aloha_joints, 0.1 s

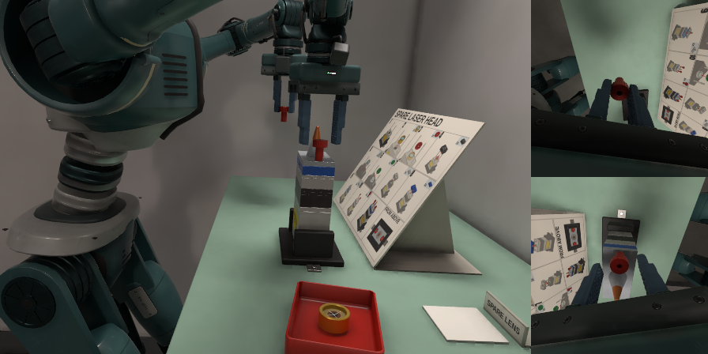R joints 113 25 -99 110 -71 84 155, 376 -44 223, 1 1 -100, -95 -31 -1, 50. L joints 126 63 -104 129 -66 94 138, 325 231 257, 0 -1 -100, 95 -30 1, 24. Torso joints 421. Base. Camera 276 -717 304, 1 97 -22, 100 0 5
[2.197, 1.097, -1.813, 2.251, -1.154, 1.635, 2.402, 0.22, 1.970, 0.429, -1.722, 1.926, -1.235, 1.459, 2.704, 0.46, 0.421, 0.000, 0.000, 0.000]

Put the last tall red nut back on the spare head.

[2.197, 1.098, -1.812, 2.252, -1.153, 1.636, 2.402, 0.14, 2.015, 0.436, -1.679, 1.900, -1.176, 1.514, 2.676, 0.46, 0.421, 0.000, 0.000, 0.000]
